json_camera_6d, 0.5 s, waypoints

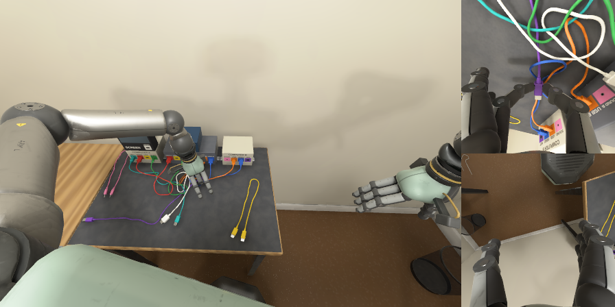R 414 139 448, 0 67 75, -97 -19 17, 126, tips 0 -75 145, 23 74 147, 0 74 147, -23 74 147. L -132 107 760, 14 63 77, -37 -69 63, 10, tips 0 15 145, 23 -85 142, 0 -12 146, -23 -82 143. Base. Camera 702, 0 -67 -75
{"right": {"position": [0.414, 0.139, 0.448], "rotation": [-0.255, 0.721, -0.645, -0.967, -0.189, 0.171], "gripper": 0.126, "thumb": [0.000, -0.075, 0.145], "index": [0.023, 0.074, 0.147], "middle": [0.000, 0.074, 0.147], "ring": [-0.023, 0.074, 0.147]}, "left": {"position": [-0.132, 0.107, 0.760], "rotation": [-0.920, 0.367, -0.138, -0.368, -0.685, 0.629], "gripper": 0.010, "thumb": [0.000, 0.015, 0.145], "index": [0.023, -0.085, 0.142], "middle": [0.000, -0.012, 0.146], "ring": [-0.023, -0.082, 0.143]}, "base": [0.000, 0.000, 0.000]}

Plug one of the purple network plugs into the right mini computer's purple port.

{"right": {"position": [0.413, 0.139, 0.448], "rotation": [-0.255, 0.721, -0.645, -0.967, -0.189, 0.171], "gripper": 0.126, "thumb": [0.000, -0.075, 0.145], "index": [0.023, 0.074, 0.147], "middle": [0.000, 0.074, 0.147], "ring": [-0.023, 0.074, 0.147]}, "left": {"position": [-0.105, 0.111, 0.757], "rotation": [-0.894, 0.411, -0.177, -0.428, -0.665, 0.612], "gripper": 0.001, "thumb": [0.000, 0.007, 0.141], "index": [0.023, -0.082, 0.144], "middle": [0.000, 0.002, 0.140], "ring": [-0.023, -0.077, 0.145]}, "base": [0.000, 0.000, 0.000]}
